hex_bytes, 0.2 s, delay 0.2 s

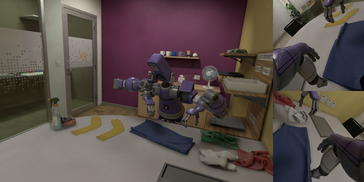R 120 434 1162, 0 100 0, 33 0 -94, 67, tips 15 6 125, 21 88 125, 4 88 125, -13 89 122. L 368 433 993, -1 100 0, 99 1 16, 66, tips 15 -6 125, 21 -88 126, 4 -88 125, -13 -88 122. Base. Camera 617, 1 22 97, 100 -4 0

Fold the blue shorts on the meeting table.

95891383180F7ED6F54EE7FD80D8008008008008008008008007F18007DE7DF85080D80793E5708007C980080080F80080081C800800800800805801800
